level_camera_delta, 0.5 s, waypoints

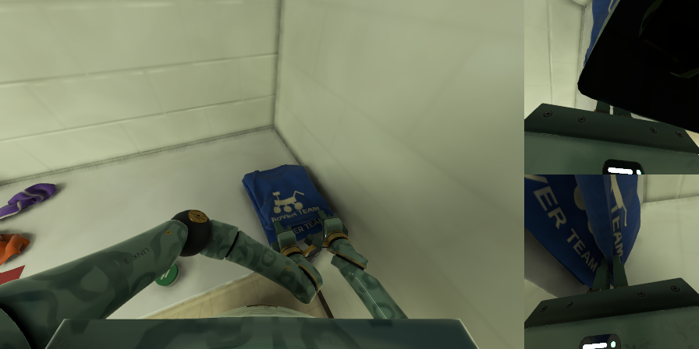R 221 591 316, -4 45 89, -16 -88 44, 7. L 55 581 266, -21 46 86, 16 89 -43, 7. Base. Head 0 49. Camera 1473, 0 75 66, 100 0 0

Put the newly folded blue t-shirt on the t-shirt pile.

R510526472507501502497 L510526470507500502499 B500500500 E500500
